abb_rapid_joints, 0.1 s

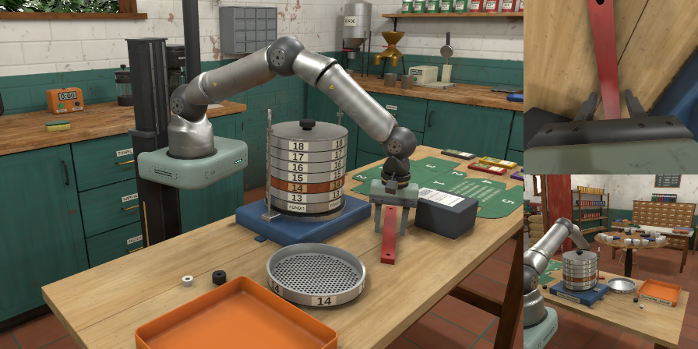R joints 0 60 -1 66 1 53 73, 700 -8 16, 0 0 -100, -96 -27 0, 50. Torso joints 519. Base. Camera 961 -1010 512, -51 79 -34, 84 54 0
MoveAbsJ [0.4,60.5,-0.7,66.2,0.8,53.5,73.4], vmax, fine, tool0;
g_MoveTo 50.3;
Set_torso [518.9];
Set_base [0.0,0.0,0.0];

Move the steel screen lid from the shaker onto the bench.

MoveAbsJ [0.3,59.3,-0.7,66.4,0.8,54.4,73.4], vmax, fine, tool0;
g_MoveTo 60.3;
Set_base [0.0,-0.2,0.0];
